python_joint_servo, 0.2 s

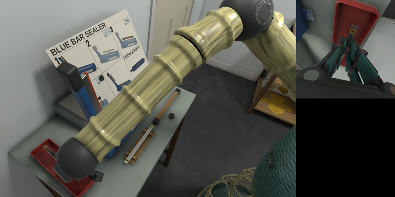R joints 129 -17 49 78 -64 -56 93, 784 304 69, 44 -10 -89, 23 97 1, 11. Torso joints 459. Camera 503 452 657, 23 -66 -72, -91 -40 8
arm.servo_j([2.245, -0.295, 0.848, 1.355, -1.123, -0.982, 1.621])
arm.gripper.move(0.011)
torso.move(0.459)

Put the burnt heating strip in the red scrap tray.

arm.servo_j([2.224, -0.296, 0.836, 1.361, -1.146, -0.955, 1.616])
arm.gripper.move(0.000)
